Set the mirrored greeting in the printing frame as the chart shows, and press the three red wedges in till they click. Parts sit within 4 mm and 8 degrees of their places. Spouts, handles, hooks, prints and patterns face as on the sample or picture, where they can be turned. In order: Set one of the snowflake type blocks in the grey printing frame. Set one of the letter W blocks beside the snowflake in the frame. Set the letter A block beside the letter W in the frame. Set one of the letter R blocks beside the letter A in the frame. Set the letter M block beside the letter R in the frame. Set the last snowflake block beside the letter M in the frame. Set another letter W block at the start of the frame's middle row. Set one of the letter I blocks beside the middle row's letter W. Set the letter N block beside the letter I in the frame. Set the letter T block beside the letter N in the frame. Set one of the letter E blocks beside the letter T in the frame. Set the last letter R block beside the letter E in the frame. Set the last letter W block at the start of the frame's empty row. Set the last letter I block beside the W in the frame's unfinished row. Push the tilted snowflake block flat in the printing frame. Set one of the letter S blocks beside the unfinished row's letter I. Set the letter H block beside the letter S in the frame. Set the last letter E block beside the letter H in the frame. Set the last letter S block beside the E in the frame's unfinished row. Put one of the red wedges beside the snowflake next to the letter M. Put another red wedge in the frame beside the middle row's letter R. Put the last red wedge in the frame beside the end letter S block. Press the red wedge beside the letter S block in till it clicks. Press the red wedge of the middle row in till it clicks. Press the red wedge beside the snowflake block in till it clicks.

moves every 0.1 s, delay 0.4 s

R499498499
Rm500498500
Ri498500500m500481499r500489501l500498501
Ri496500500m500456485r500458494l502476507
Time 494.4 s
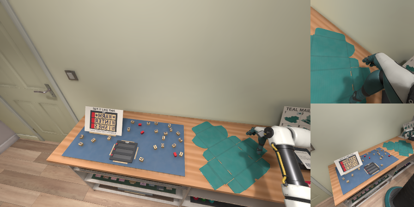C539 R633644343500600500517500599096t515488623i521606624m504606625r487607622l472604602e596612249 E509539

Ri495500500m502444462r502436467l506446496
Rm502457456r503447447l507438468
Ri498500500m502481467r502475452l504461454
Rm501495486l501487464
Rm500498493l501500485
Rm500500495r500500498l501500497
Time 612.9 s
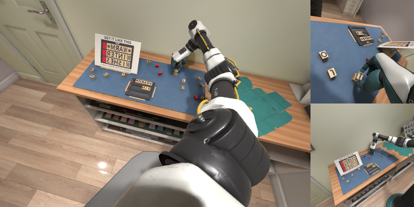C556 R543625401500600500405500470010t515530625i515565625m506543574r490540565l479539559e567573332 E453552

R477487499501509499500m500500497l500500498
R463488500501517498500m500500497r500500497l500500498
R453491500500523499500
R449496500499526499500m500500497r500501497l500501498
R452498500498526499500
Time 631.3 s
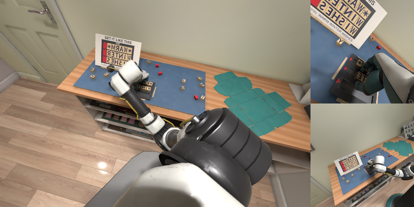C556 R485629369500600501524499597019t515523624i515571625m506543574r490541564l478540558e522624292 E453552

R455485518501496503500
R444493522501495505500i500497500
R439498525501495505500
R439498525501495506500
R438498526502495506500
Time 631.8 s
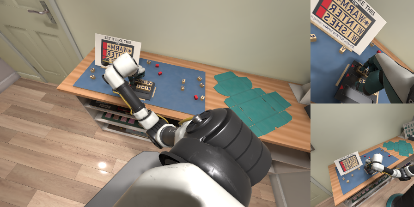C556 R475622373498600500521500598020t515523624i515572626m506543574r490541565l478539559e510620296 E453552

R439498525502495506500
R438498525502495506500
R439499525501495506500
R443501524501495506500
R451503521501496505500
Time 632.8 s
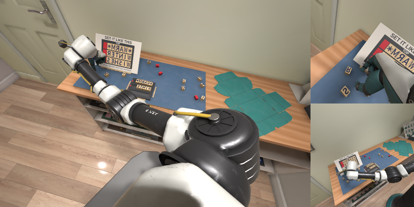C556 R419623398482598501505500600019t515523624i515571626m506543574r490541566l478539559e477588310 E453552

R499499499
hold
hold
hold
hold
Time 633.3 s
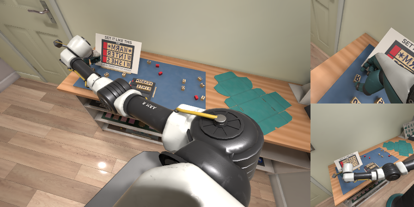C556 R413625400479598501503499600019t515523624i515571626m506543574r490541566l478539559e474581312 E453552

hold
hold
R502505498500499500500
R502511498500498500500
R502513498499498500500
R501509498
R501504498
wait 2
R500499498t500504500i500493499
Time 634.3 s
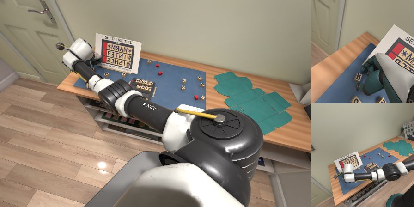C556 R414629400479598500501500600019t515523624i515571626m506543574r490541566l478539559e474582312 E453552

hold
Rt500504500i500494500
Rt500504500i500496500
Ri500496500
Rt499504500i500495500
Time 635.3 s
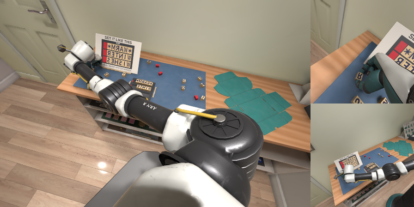C556 R414630400479598500501500600010t515528625i515563626m506543574r490541566l478539559e475583312 E453552

R523476485500518500500m500500497r500500497l500500498
R536470478500528500500m500500497l500500498
R543466475500534500500i502483494m500500497r500500497l500500498
R542468476500533500500
R536472479500529499500t502516495m500500497r500501497l500501498
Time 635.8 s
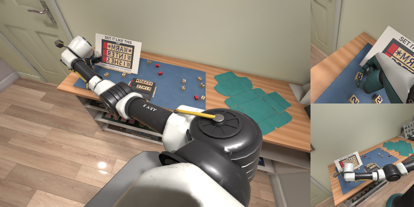C556 R418623398479598503512500599008t515530624i516562625m506544570r490541562l479540556e476587309 E453552

R526479484499522499500
R518485489499515499500m500500497r500501498l500501498
R509491494500508500500
hold
Rm500501498r500501499l500501499
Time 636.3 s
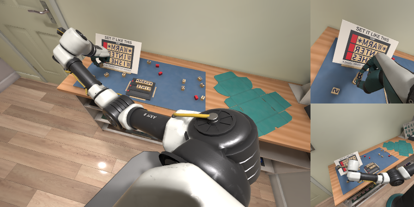C556 R436609388483598512558500581009t516529624i515562625m506544566r490541558l478541553e476594304 E453552

hold
hold
hold
B501500499
B503506493
B509515480
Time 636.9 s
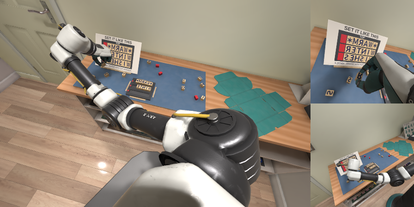C556 R438607387484598514564500577009t516529624i515562625m506545563r490542556l478542551e476594304 E453552

B515526465
R496498497500500499500 B522536453
B527545442
B532550434
R501499500 B534553429
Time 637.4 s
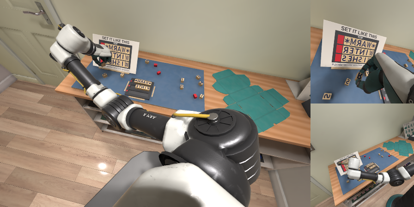C556 R437607387483598513564500577009t516529624i515562625m506545563r490542556l478542551e474593303 E453552

B535554427
B534553428
B531549433
B528545439
B523538450
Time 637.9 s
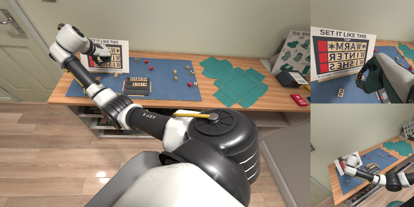C556 R438607387484598513564500577009t516529624i515562625m506545563r490542556l478542551e476593305 E453552

B518529462
B511518476
hold
hold
hold
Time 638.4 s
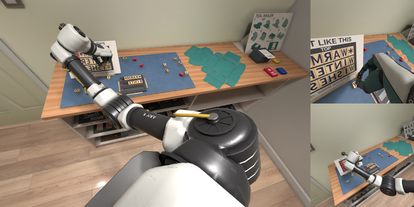C556 R439607387485598513564499577009t516529624i515562625m506545563r490542556l478542551e478594305 E453552

hold
hold
hold
hold
hold
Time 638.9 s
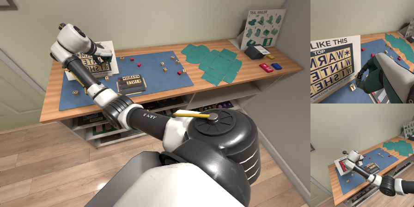C556 R438607387484598513564500577009t516529624i515562625m506545563r490542556l478542551e475594304 E453552

hold
hold
hold
R517503504500510500500
R535508510500520500500
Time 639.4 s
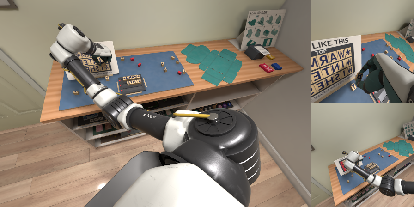C556 R438607387484598513564500577009t516529624i515562625m506545563r490542556l478542551e476593304 E453552

R552518519500530500500
R557524525500534500500
R553526528500533499500
R541523526500528500500
R528519519500521500500
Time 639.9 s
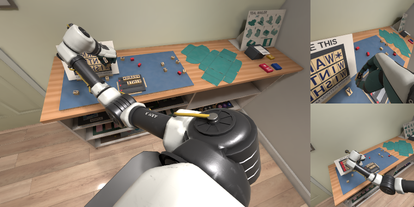C556 R447610390487598516576500565009t516529624i515562625m506545563r490542556l478542551e478594306 E453552

R518513513501514500500
R509506506
R504500501
R501498498500500500500
R500498498
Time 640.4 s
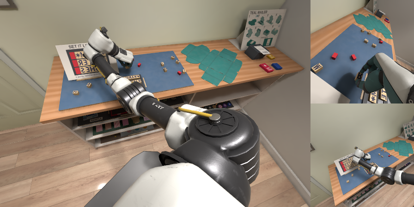C556 R468622402495598519597500523009t516529624i515562625m506545563r490542556l478542551e486590317 E453552

hold
hold
R500503498
R500509498
R500513498
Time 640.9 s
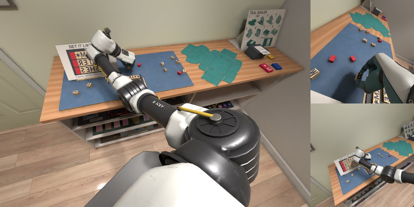C556 R470624403496598520598500520009t516529624i515562625m506545563r490542556l478542551e486588319 E453552

R500513499
R500510499
R500506499
R500502498
hold
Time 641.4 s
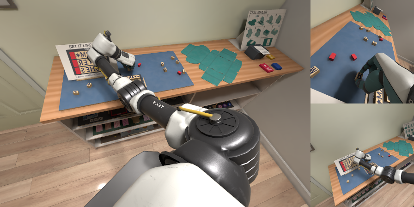C556 R470629403496598520598500520009t516529624i515562625m506545563r490542556l478542551e487589319 E453552

hold
hold
hold
R500499498t500516495r499501499
hold
hold
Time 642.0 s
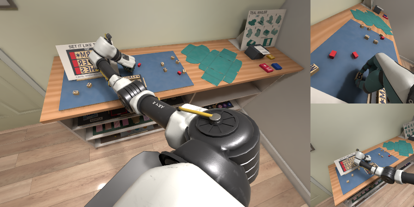C556 R470631403496598520598500520009t516529624i515562625m506545563r490542556l478542551e487589319 E453552

R500498498t500508498i501491498
Rt501500500i500499500r501500500
R500497498t501498500i500502500
R500494499t500496500i500504500
R500485499t500494500i500507500m500500502r500498502l500499501
R500477499500498500500t499494500i500507500m500497504r500497504l501498505
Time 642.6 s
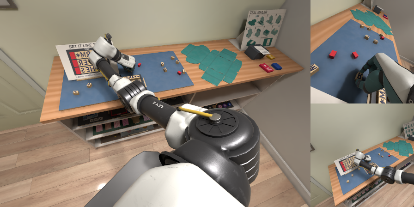C556 R470631403496598520598500520010t516529624i515563626m506545563r490543556l478542551e487589319 E453552

R501478499500489500500t499498500i500504500m500499509r500498506l500499503
R502485499499478500500m500499507l501498505
R502491499498468499500m500501506l500500503
R501493500498462498500m500500502r500500502
R501495500498459498500m500500502r499500502l500500502
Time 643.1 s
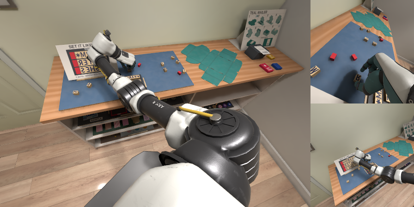C556 R469624403495598520597500525020t515522624i515571626m506542567r491540559l478540554e487590319 E453552

R501496500498459498500m500500502
R501497500498459498500r500500502
R500498500499459498500r500500502l500500501
R500498501500458498500r500500502
R500498500500459497500l501499501
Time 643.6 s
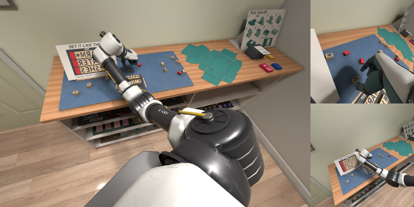C556 R470622404488599511569500572019t515523624i515571626m506543573r490540563l478540558e496601315 E453552

R499498500500459497500
R499499500500459497500
R499500500500459498500
R500500500501458498500
R500501499501459498500
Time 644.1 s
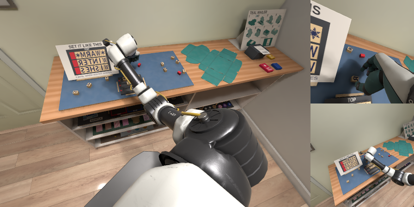C556 R469622404489599500498500600019t515523624i515571626m506543574r490540566l479539560e514607317 E453552

R500501499501460498500
R499500499502460498500
R499500499502460499500
R499500498502461499500
R500500499502463499500
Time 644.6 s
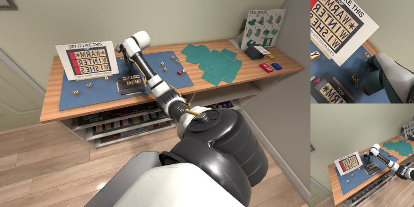C556 R469623404495600495434501575019t515523624i515571626m506543574r490540566l479539560e525603324 E453552

R500500499502465500500
R500500498502466500500
R499499498502470500500
R499499498502476500500
R500498498502483500500
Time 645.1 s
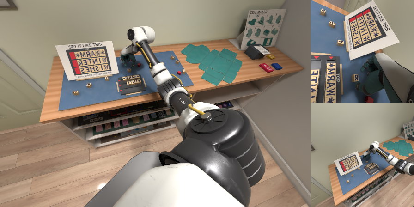C556 R469624404500600497402501520019t515523624i515571626m506543574r490540566l479539560e522593331 E453552

R501498498501488500500
R501498498501493500500
hold
hold
hold
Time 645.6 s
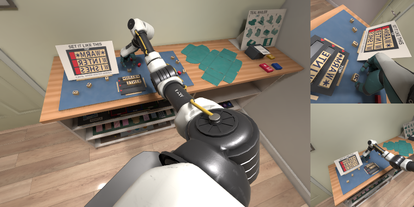C556 R469625404500600500402500483019t515523624i515571626m506543574r490540566l479539560e515582336 E453552

hold
hold
hold
R500497497
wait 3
R501505498500501500500
R501512497500502500500
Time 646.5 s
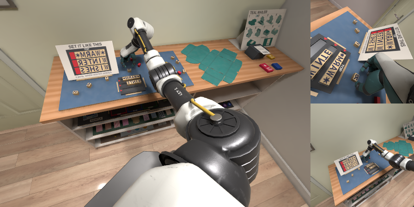C556 R469625404500600500402500480019t515523624i515571626m506543574r490540566l479539560e514582336 E453552

R501514496
R500510497
R500504498
hold
hold
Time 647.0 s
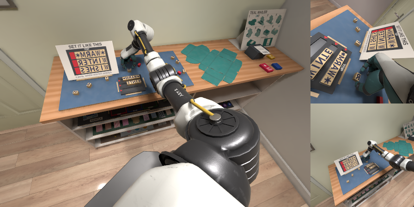C556 R469628404500600500402500482019t515523624i515571626m506543574r490540566l479539560e514583336 E453552

hold
Rt500505500i500494500
R500499498
Ri500493500
Rt500504500i500493500
Rt500504500i500493500
R501497498t500501500i500497499
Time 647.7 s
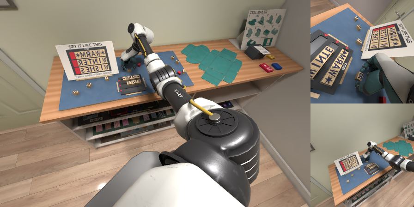C556 R469631404500600500402500482014t515526624i515567626m506543574r490540566l479539560e514584335 E453552

R501495498t500507498i501491497m500500499r500500499l500500499
R501493498t501514496i502486495m500500497r500500497l500500497
R500487498t502518494i503483494l501500497
R500482497500501500500m500500497r500500497
R500479494500506500500t502518495i503482494m500500497r500500497l501501497
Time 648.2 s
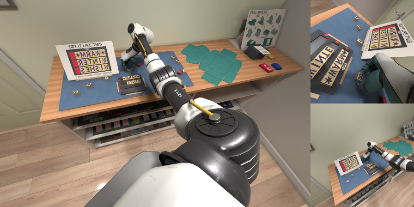C556 R469630404500600500402500482010t515527625i515562626m506543574r490540566l479539559e514584335 E453552

R500481489500512500500m500500497
R500486484500519500500m500500497r500500497
R499490480500525500500m500500497r500501497l500500498
R498495477500528500500
R497497476500530500500m500500497r500501497l500500498
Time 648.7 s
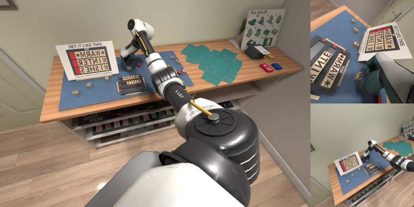C556 R469623402500600500401500489009t515529624i515562626m507543569r490540561l479540555e519587334 E453552

R497498475500532500500
R497498474500534501500
R497499472500536501500m500501498r499501499l500501499
R497500471500537500500
R497502472500537500500
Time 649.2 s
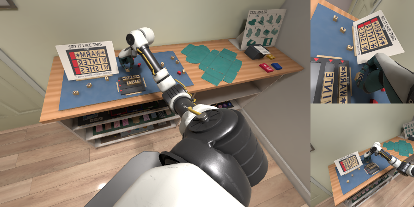C556 R468621393501600500405501531009t515529624i515562626m507544566r490541558l479540553e530600326 E453552

R497503473500535500500m500501499r500502499l500501499
R497503477500530499500
R498502481499525499500
R499501486499518499500
R499501490500512499500
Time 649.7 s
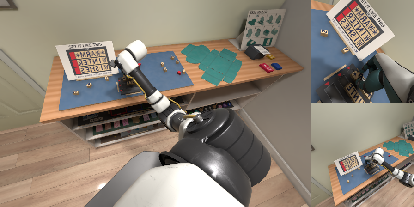C556 R466622379499600501445499584009t515529624i515562626m507545563r490542556l478541551e523617307 E453552

R499500494500506499500
hold
hold
hold
hold
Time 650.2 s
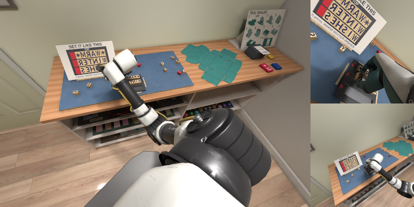C556 R466624373500600500472500596009t515529624i515562626m507545563r490543556l478542551e513620297 E453552

hold
R500499500
hold
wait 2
R499505499
R499511499
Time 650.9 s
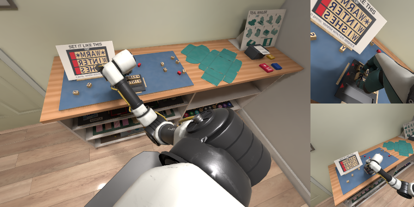C556 R466624373501600500472500596009t515529624i515562626m507545563r490543556l478542551e512620297 E453552

R500512499
R500507499
R500504499
R501504499
R502503499
R503502500
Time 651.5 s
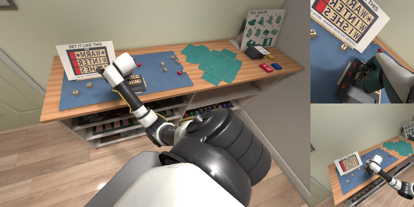C556 R466627373501600500472501596009t515529624i515562626m507545563r490543556l478542551e513621296 E453552

hold
R501499499
hold
hold
R501498498t501509498i502491498
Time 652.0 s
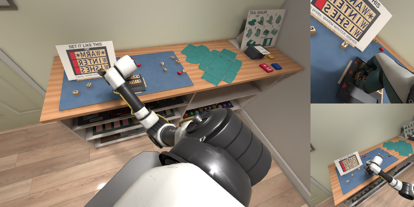C556 R466630374501600500472500596009t515529624i515562626m507545563r490543556l478542551e515621296 E453552

R501497497t500499500i500499500
Rt500498500i500502500
R500497498t500496500i499503499
Rt500493500i500508499m500500502r500499502l500499501
Rt500495500m500498506r500496504l501498505
Rt500498500m500499505r500499505l500499504
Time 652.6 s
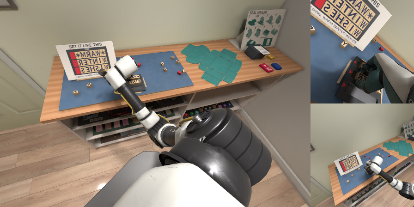C556 R467630373501600500472500596012t515528624i515564626m507545563r490543556l478542551e516622295 E453552

Rt500501500m499498508r500499503l501498504
Rm499500506r500501505l501499504
R499497499i499505501m500500502l501499504
R499492499m500500502l500501503
R499486503500501501500m500500502r500500502l500500502
